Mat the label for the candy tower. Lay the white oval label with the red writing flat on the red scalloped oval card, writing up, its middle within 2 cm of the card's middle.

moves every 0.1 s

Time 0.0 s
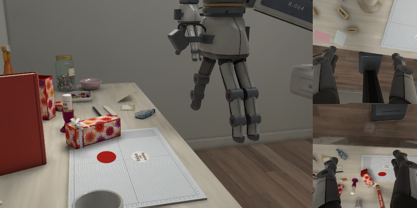C517 R520531499500600500535500406126t500425646i512574647m488574647e544478498 L521537366500600500465499594126t500575645i512426647m488426647e545482373

R501499500 L501499500
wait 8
Rt500501500i500499500m500499500
R499499497500503500500t500509500i500491500m500491500
R497500494500507500500t500512500i500488500m500488500
R494503488500511500500t500511499i500489499m500489499
R491505482500515500500t500508499i500490499m500490499
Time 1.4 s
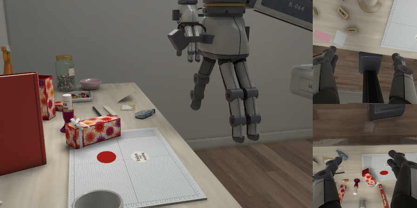C517 R518532496500600500527500404108t500437646i512562647m488562647e542478495 L521537366500600500465499594126t500575645i512426647m488426647e545482373

R486507476500518500500t500506500i500489500m500489500
R483509472500519500500t500506500i500488500m500488500
R483512469500518501500t500506500i500488499m500488499
R483513468500518501500t500507500i500488495m500488495
R482514468500518500500t500508500i500487489m500487489
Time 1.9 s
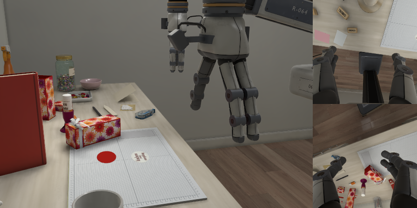C517 R510538481500600501493501400080t500446646i512544645m488544645e534483483 L521537366499600500465499594126t500575645i512426647m488426647e545482373

R482515469499518500500t500509500i500488486m500488486
R483517469499519501500t500509496i500496493m500496493
R484517470500519501500t500509492i500497494m500497494
R484518471500518500500t500509488
R484520471499518500500t500506492
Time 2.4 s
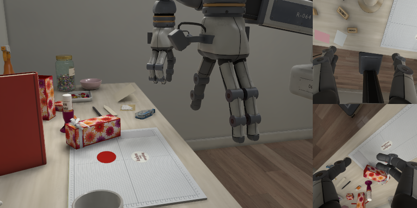C517 R500547465500600501460501408053t500461638i512532631m488532631e524490469 L521537366499600500465499594126t500575645i512426647m488426647e545482373

R484521472499518501500t500503494
R485523473500518501500t500503496
R486524474500518500500t500503497
R486526475500518500500t500501502i500498500m500498500
R487528477500518501500t500499501i500500501m500500501
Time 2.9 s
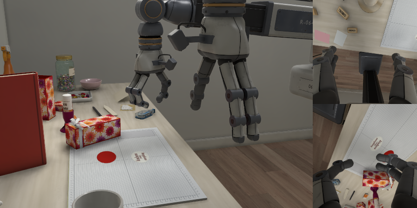C517 R492561450501600501432501426048t500466631i512531630m488531630e516501457 L521537366499600500465499594126t500575645i512426647m488426647e545482373

R488529479500518501500t500501498i500501500m500501500
R490528483499519500500i500501500m500501500
R492528487499519500500
R495525491500518501500
R497522494500517501500
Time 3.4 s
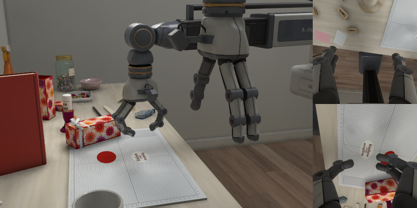C517 R486576441500600501412501453047t500468629i512532631m488532631e510514449 L521537366500600500465499594126t500575645i512426647m488426647e545482373

R498517497500516500500
R499513499500514500500
R500509499500510501500
R501505500500506501500
R501501500
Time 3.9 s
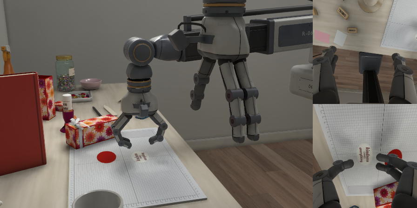C517 R486583440500600501403500474047t500468629i512532631m488532631e510521448 L521537366500600500465499594126t500575645i512426647m488426647e545482373

hold
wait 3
R501497501
hold
hold
hold
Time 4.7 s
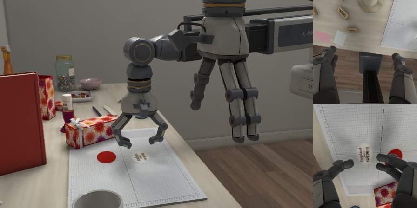C517 R486583440500600501403500474047t500468629i512532631m488532631e510520448 L521537366500600500465499594126t500575645i512426647m488426647e545482373

R501506501
R502515502
R501518502
R501516501499499500500
R501511500
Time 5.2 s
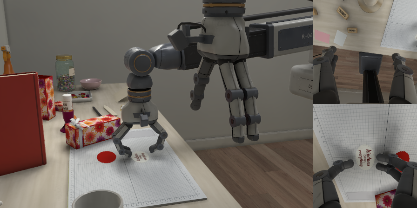C517 R486590441500600500404500474047t500468629i512532631m488532631e510526449 L521537366500600500465499594126t500575645i512426647m488426647e545482373

R501507500500500500500
hold
R501500500
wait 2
R501499500
Rt500503500i500496500m500496500
Rt500509500i500495500m500495500
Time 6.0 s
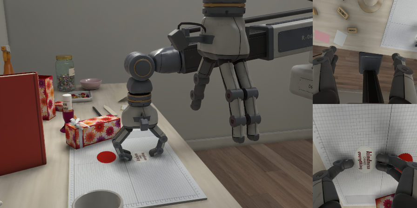C517 R486592441500600500404500474046t500468629i512531630m488531630e510528449 L521537366500600500465499594126t500575645i512426647m488426647e545482373

Rt500507500
Ri500495500m500495500
Rt500502500i500495500m500495500
Rt500498500i500501500m500501500
Rt500499499i500501500m500500501
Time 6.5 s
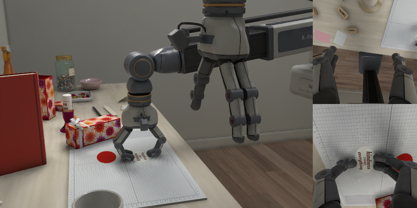C517 R486592441500600500404500474034t500474630i512525630m488526630e510528449 L521537366500600500465499594126t500575645i512426647m488426647e545482373

Ri500499500m500499500
Ri500499500m500499500
hold
Rt500501500
R501498501
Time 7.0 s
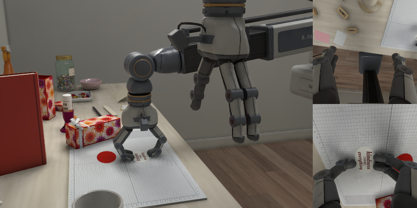C517 R486592441500600500404500474035t500473629i512525630m488525630e510528449 L521537366500600500465499594126t500575645i512426647m488426647e545482373

R501494501
R501490500
R499486500
R497485500
R498489500
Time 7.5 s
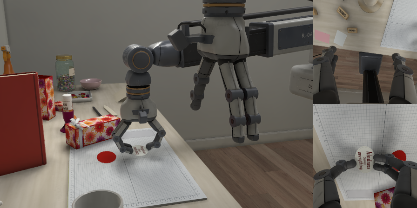C517 R485587441500600500404500474035t500473629i512525630m488525630e509524449 L521537366500600500465499594126t500575645i512426647m488426647e545482373

R500495500
hold
hold
R493497500500500501500
R485496501499500502500
R475496501499501504500
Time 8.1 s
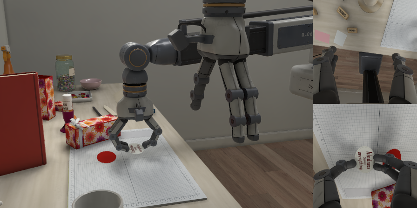C517 R481586441499600500404499474035t500473629i512525630m488525630e506523449 L521537366500600500465499594126t500575645i512426647m488426647e545482373

R469497501498501505500
R468500500498501505500
R471504500499501505500
R478508501499501504500
R486510501499501503500
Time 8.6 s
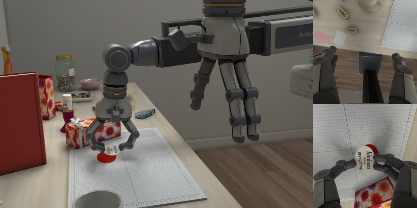C517 R466588441491600497403491475035t500473629i512525630m488525630e496525449 L521537366499600500465499594126t500575645i512426647m488426647e545482373

R494508500
R498505500
hold
R501500500
hold
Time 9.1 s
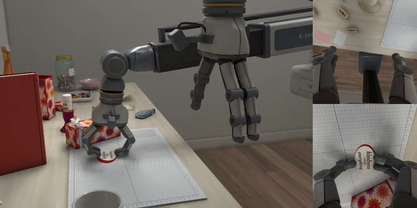C517 R464591441490599497404489476035t500473629i512525630m488525630e495528450 L521537366500600500465499594126t500575645i512426647m488426647e545482373

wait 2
Rt500499500i500501500m500501500
Rt500497500i500503500m500503500
Rt500496500i500504500m500504500
Ri500504500m500504500
hold
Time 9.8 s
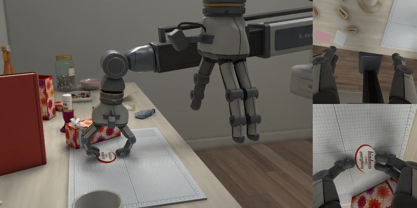C517 R464591441490599497404489476042t500470629i512529630m488529630e495528450 L521537366500600500465499594126t500575645i512426647m488426647e545482373

Ri500502500m500502500
hold
hold
hold
R503497501500500499500t500497501i500503501m500503501
R506495502501500498500t500497502i500505503m500505503
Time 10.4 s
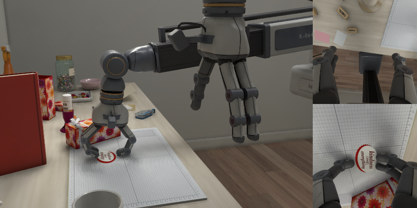C517 R464591441490599497403490476045t500469629i512531631m488531631e495527450 L521537366500600500465499594126t500575645i512426647m488426647e545482373

R507494502501500497500t500495505i500507506m500507506
R507494501501500496500i500507507m500507507
R506494502501500497500t500496505i500506507m500506507
R506494502501500497500t500497504i500505506m500504506
R506495501501500497500t500496506i500506507m500505507
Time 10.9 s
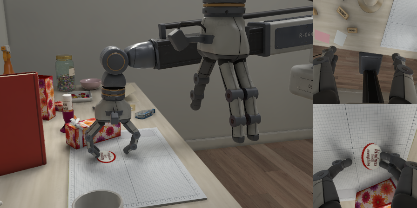C517 R468589442496600499403496476062t500462636i512542640m488542640e495525449 L521537366500600500465499594126t500575645i512426647m488426647e545482373

R505496501501500497500t500497504i500504505
R506496501t500495507i500505507m500505507
R506496501500500498500t500496504
R506497501t500495504i500504504m500504504
R505498502t500494501i500505501m500505501
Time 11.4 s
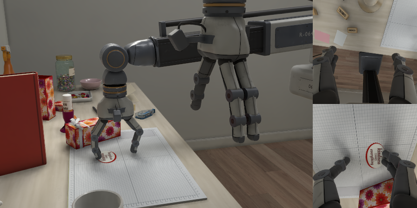C517 R470587442500600500403500476076t500456644i512549649m488549649e495524449 L521537366500600500465499594126t500575645i512426647m488426647e545482373

R505497502t500495501i500501499m500501499
R504497501t500495500i500509497m500509497
R504497501t500501500i500505498m500505498
R504498501t500497500i500503498m500503498
Ri500498499m500498499
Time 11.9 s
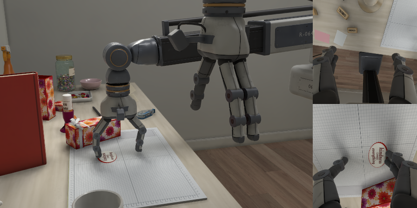C517 R472587443500600500403500476089t500450645i512556647m488556647e497523450 L521537366500600500465499594126t500575645i512426647m488426647e545482373

Ri500497499m500497499
Rt500500501i500499500m500501500
R501498500t500505500i500498500m500498500
Rt500507500i500497501m500497501
R502499500t500503500i500498501
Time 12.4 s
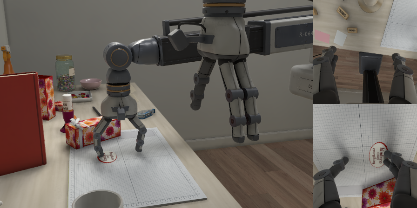C517 R472587443500600500403500476083t500453646i512552647m488553647e497523450 L521537366500600500465499594126t500575645i512426647m488426647e545482373

R503500501t500494500i500502500m500502500
R504500501t500489500i500505500m500505500
R504499501m500505499
R504498501t500492500i500506500m500506500
R504498501t500497500i500503500m500503500
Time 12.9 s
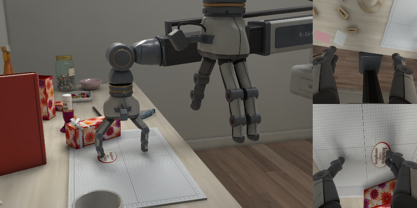C517 R474587443500600500403500476100t500441646i512558647m488558647e498524450 L521537366500600500465499594126t500575645i512426647m488426647e545482373

R504498501t500494500i500506500m500506500
R504498501
hold
R501498500i500501499
hold
hold
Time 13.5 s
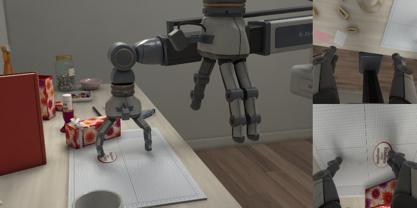C517 R475587443500600500403500476110t500436646i512562647m488563647e499523451 L521537366500600500465499594126t500575645i512426647m488426647e545482373

R501491500
R503483501
R509471503
R515462504
R522458506
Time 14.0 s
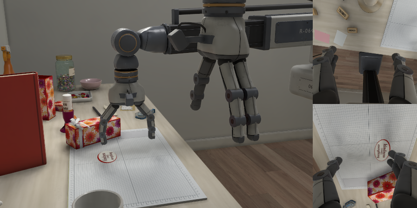C517 R478576444500600500403500476110t500436646i512562646m488563647e503514452 L521537366500600500465499594126t500575645i512426647m488426647e545482373

R529460508
R533464510
R533470510
R526478508
R517486505
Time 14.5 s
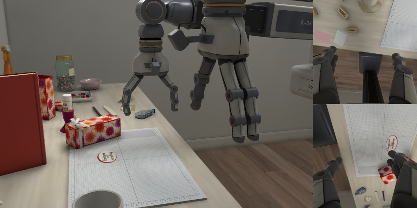C517 R493559449500600500403500476110t500436646i512563646m488563647e518500457 L521537366500600500465499594126t500575645i512426647m488426647e545482373

R508493502
hold
R501499500
hold
hold
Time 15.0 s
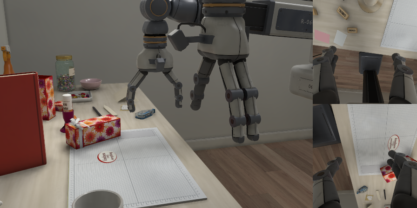C517 R495558450500600500403500476110t500436646i512563646m488563647e520499457 L521537366500600500465499594126t500575645i512426647m488426647e545482373

hold
hold
hold
hold
hold
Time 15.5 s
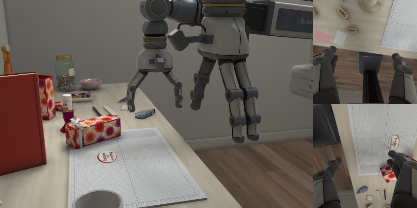C517 R495558450500600500403500476110t500436646i512563646m488563647e520499457 L521537366500600500465499594126t500575645i512426647m488426647e545482373

done
